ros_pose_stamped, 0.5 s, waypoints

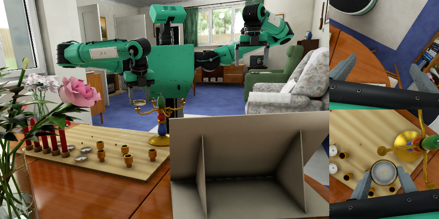R 535 -69 226, -21 -11 -97, -45 89 0, 53. L 352 406 344, 0 0 -100, 0 100 0, 110. Base. Camera 1427 134 427, -96 -11 -26, -10 99 -5
right_pose: {position: {x: 0.5353, y: -0.0687, z: 0.2265}, orientation: {x: 0.229, y: -0.966, z: 0.028, w: 0.118}}
right_gripper: {position: 0.0526}
left_pose: {position: {x: 0.3525, y: 0.4064, z: 0.3437}, orientation: {x: 0.000, y: -1.000, z: 0.001, w: 0.001}}
left_gripper: {position: 0.1100}
base: {forward: 0.0000, left: 0.0000, turn_left: 0.000}

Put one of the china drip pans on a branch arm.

right_pose: {position: {x: 0.5065, y: -0.0817, z: 0.2225}, orientation: {x: 0.225, y: -0.967, z: 0.029, w: 0.118}}
right_gripper: {position: 0.0410}
left_pose: {position: {x: 0.3518, y: 0.4059, z: 0.3443}, orientation: {x: 0.000, y: -1.000, z: 0.000, w: 0.000}}
base: {forward: 0.0001, left: 0.0002, turn_left: 0.001}
